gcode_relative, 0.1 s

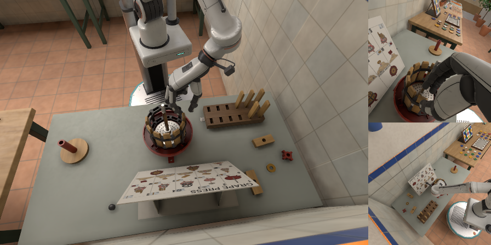R 604 -46 240, 26 -8 -96, -29 -96 1, 26, tips 21 42 177, 34 89 178, 9 90 178, -14 58 88, -31 57 78. Base. Camera 945 -193 806, -44 19 -88, 39 92 0

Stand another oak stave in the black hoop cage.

G91 G1 X-2.4 Y20.9 Z2.8 A0.0 B0.0 C0.0 S25.1
M100 (ring) -0.1 -0.3 1.6
